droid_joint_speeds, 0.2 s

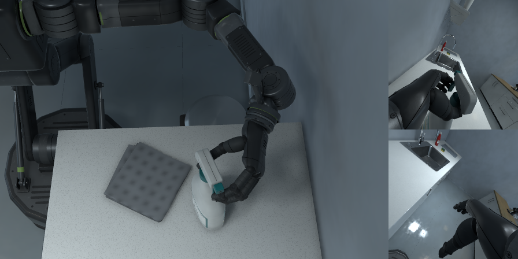R joints 147 17 -90 96 -74 94 -101, 369 9 354, 0 0 -100, 100 0 0, 96, tips 15 -12 123, 21 106 124, 4 106 125, -13 107 122, -28 104 102. L joints 105 95 -92 72 154 -56 1, 456 559 215, 37 -85 -37, -93 -36 -11, 56, tips 16 -11 124, 21 -83 125, 4 -80 126, -12 -75 121, -27 -78 110. Torso joints 260. Camera 785 543 1031, -47 -1 -88, 2 100 -3

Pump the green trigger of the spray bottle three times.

[0.00, 0.00, 0.00, 0.00, 0.00, 0.00, 0.00, 0.00, 0.000, 0.000, 0.000, 0.000, 0.000, 0.000, 0.000, 0.000, 0.000, 0.000, 0.000, 0.000, 0.000, 0.000, 0.000, -0.01, 0.02, 0.00, 0.02, 0.00, 0.00, 0.00, 0.71, 0.010, -0.102, -0.040, -0.005, 0.059, -0.015, -0.001, 0.030, -0.009, 0.000, 0.000, 0.000, 0.000, 0.000, 0.000, 0.000]
